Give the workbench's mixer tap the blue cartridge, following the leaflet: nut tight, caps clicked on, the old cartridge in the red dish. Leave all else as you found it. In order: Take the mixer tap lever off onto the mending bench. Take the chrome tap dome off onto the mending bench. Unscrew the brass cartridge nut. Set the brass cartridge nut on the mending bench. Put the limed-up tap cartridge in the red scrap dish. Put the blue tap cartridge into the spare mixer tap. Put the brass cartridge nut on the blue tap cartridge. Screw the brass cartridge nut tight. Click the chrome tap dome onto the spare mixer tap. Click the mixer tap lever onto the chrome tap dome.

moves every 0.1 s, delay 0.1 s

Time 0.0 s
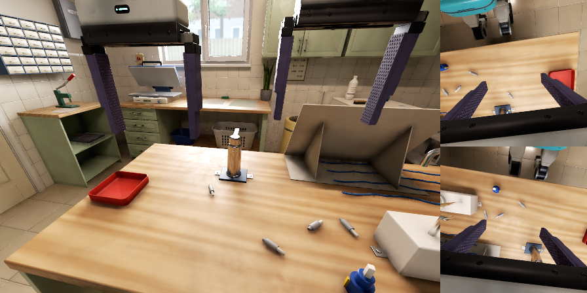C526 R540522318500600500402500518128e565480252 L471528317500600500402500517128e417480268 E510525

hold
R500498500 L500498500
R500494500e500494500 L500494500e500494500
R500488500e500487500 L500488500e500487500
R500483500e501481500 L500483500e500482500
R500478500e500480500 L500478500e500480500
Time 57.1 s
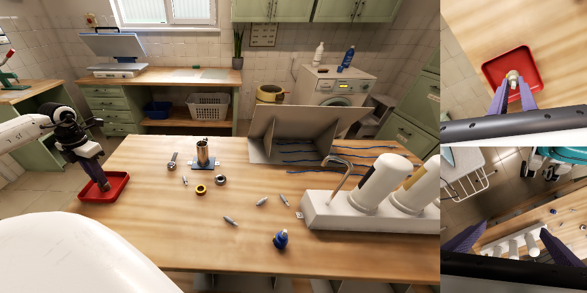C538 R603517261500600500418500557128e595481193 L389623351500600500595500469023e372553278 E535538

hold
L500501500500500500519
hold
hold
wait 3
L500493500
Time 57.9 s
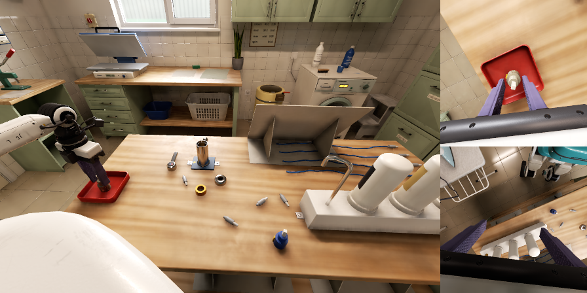C538 R603517261500600500418500557128e595481193 L389623351500600500595500469042e372553278 E535538

L500481500
L502467499500500500509
L505456498e501500503
L517461495e500495503
L536479490500500500500e499491502
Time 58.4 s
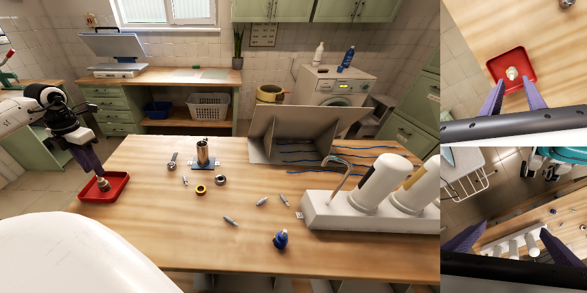C538 R603517261500600500418500557128e595481193 L391607351500600501595500469051e372553278 E535538

L549493485e500493504
L553499484e502498508
L554501483
L554502483
L554502483
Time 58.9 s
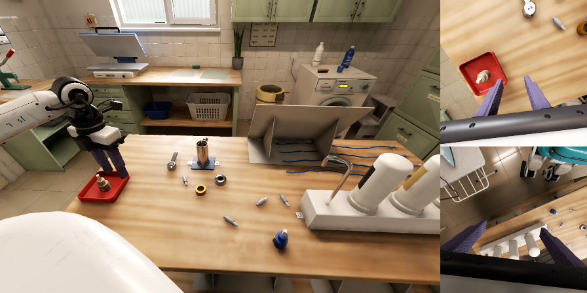C538 R603517261500600500418500557128e595481193 L417604343499600501595501469051e373549282 E535538

L554502483
L554502484
L553502483
L553501484
L554501484
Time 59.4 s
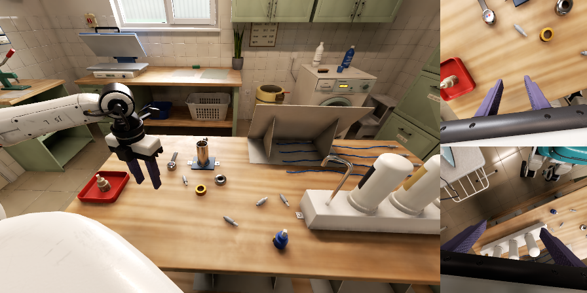C538 R603517261500600500418500557128e595481193 L446605334499600500595501469051e379543297 E535538

L554502483
L553502483e537485538
L553501484e541483537
L553501484e548485535
L553501484e551487531
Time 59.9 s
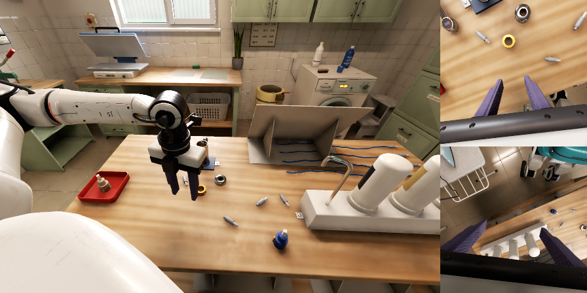C538 R603517261500600500418500557128e595481193 L475606325499600500595501469051e398536319 E535538

L554501484e554489527
L553501484e555491522
L553502483e558491516
L553502484
L553501484
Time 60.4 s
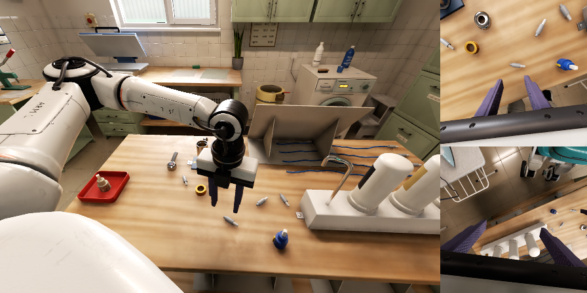C538 R603517261500600500418500557128e595481193 L504607316499600500595501469051e429529333 E535538

L553500484
L553501484
L549501486
L542501487
L532501490
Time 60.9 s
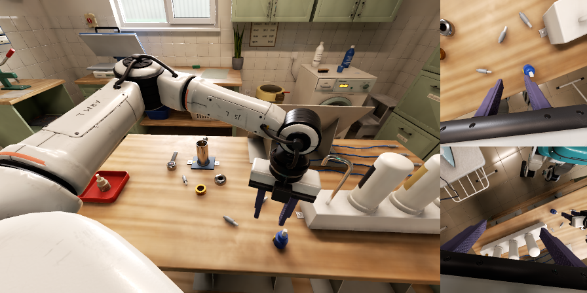C538 R603517261500600500418500557128e595481193 L532607308499600500595501469051e460528333 E535538

L522501494
L512500498
L505500500
L501500500
hold
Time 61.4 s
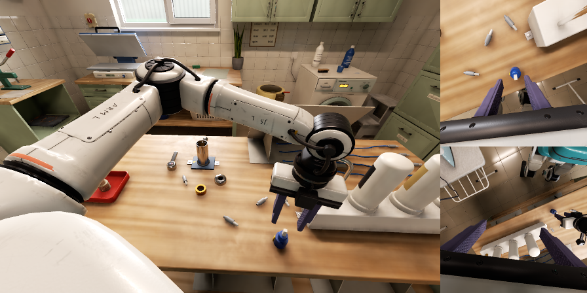C538 R603517261500600500418500557128e595481193 L541607305500600500595500469051e471529331 E535538

hold
L501509498
L503518496
L503523497
L502524499500499500500
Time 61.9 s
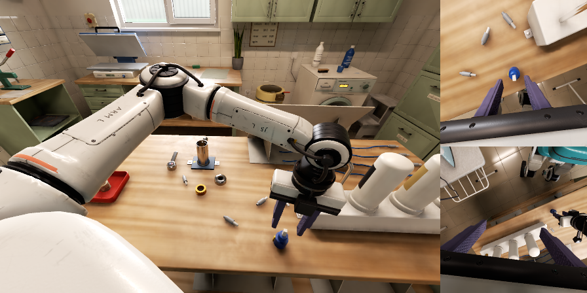C538 R603517261500600500418500557128e595481193 L541612304500600500595500469051e472531331 E535538

L500520499e502505500
L500513499e501503500
L500505500
L500502500
hold
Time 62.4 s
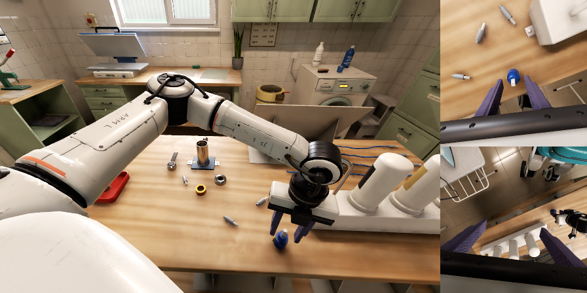C538 R603517261500600500418500557128e595481193 L541620304500600500595500470051e474535330 E535538

L500500500500500500460
L500500500500500500460
L500500500500500500460
hold
L500500500500500500464
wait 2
